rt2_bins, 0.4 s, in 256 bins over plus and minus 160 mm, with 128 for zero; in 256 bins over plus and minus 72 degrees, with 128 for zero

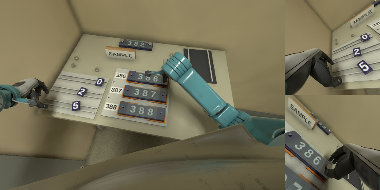R 464 -213 54, 1 -1 -100, 91 -42 2, 30, tips 15 24 124, 21 70 125, 4 69 125. L 454 293 97, 0 0 -100, -100 -1 0, 32, tips 15 -14 124, 15 -79 125, 7 -43 74. Base. Camera 134 -16 555, 46 -12 -88, -25 -97 0

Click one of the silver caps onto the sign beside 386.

0 143 119 125 129 130 128 173 128 128 128 128 128 128 128 128 128 128 128 128 128 128 128 169 128 128 128 128 128 128 128 128 128 128 128 128
